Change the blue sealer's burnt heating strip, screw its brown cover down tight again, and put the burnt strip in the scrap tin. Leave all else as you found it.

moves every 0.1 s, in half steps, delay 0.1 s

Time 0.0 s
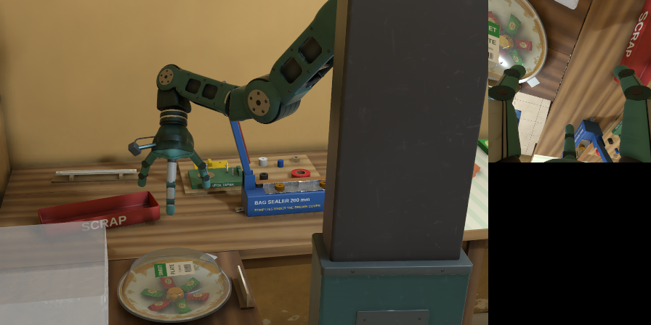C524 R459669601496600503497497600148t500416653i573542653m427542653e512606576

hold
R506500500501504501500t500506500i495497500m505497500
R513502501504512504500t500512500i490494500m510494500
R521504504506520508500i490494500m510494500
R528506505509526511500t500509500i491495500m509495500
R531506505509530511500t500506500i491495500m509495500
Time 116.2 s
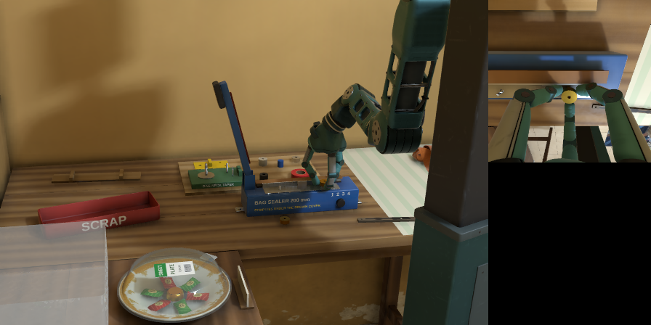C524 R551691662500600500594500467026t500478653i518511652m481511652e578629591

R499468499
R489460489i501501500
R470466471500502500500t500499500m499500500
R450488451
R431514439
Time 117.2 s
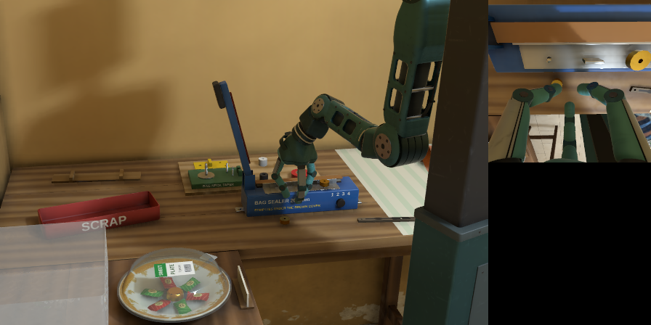C524 R531691644501600500594499466030t500476653i520512652m480512652e578631579

R483514483
R491508492
hold
hold
R499500501
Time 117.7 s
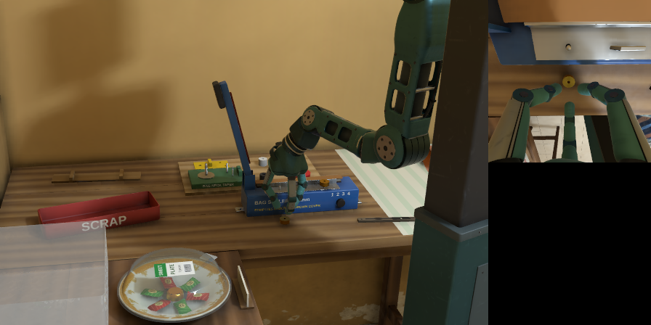C524 R525696639500600500594500466031t500476653i521512652m480512652e578631578

hold
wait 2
R499514507t500498500i501501500m498501500
R497530511
R496536510t500499500
R497534506
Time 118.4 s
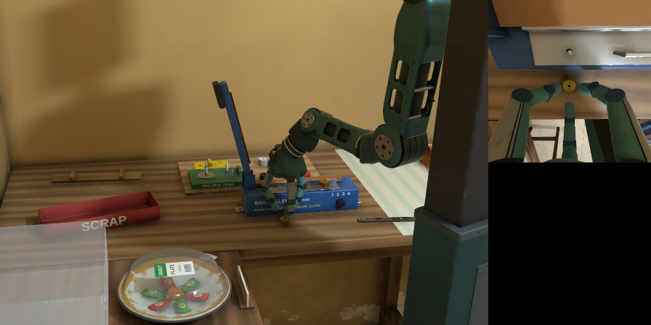C524 R525699640500600500594500466033t500475653i521512652m479512652e577630580

R500530503
R501526499
R501514499
R500504500
hold
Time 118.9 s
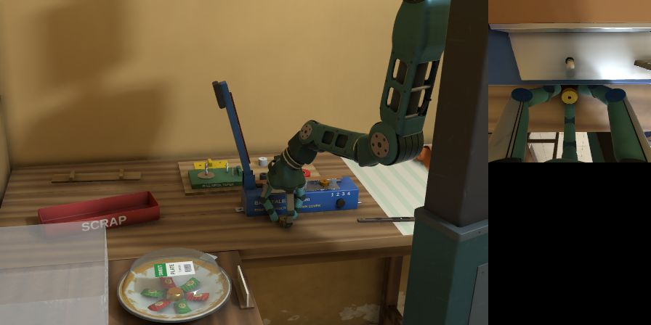C524 R524706641500600500594500466034t500475653i522513652m478513652e576630582

hold
Rt500505500i496498500m504498500
hold
Rt500505500i496498500m504498500
Rt500505500i496498500m504498500
Rt500505500i496498500m504498500
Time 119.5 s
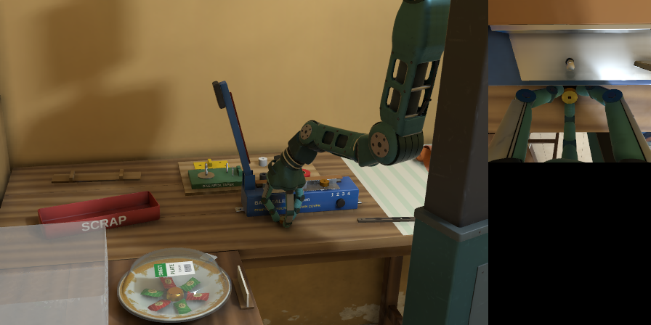C524 R524706641500600500594500466024t500480653i518510652m482511652e576630582

Rt500503500i496498500m501500500
Rt500503498i497498498m503498498
Rt500508496i491495495m510494495
Rt500513493i486492491m516491491
Rt500510496i489494494m512493494
R500490500t500509496
R499472501i490494495
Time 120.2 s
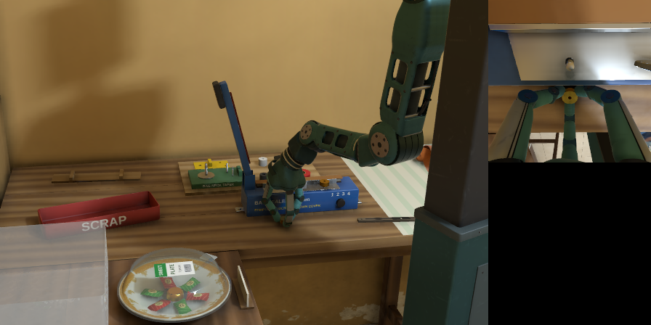C524 R524707641500600500594500466020t500483652i516509652m483510652e576630582

R499452507
R496434518
R495424534
R492426551
R492444557t500510495i488493494m513492493
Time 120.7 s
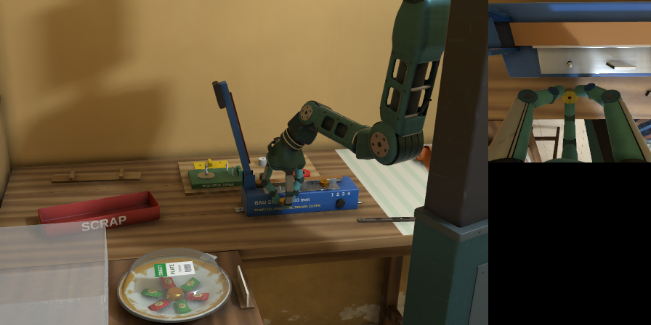C524 R524695643500600500594500466020t500482652i516509652m483510652e575630583

R491470550t500512494i487492493m515491492
R492488537i486492493
R496494521
R499496510
R499498504
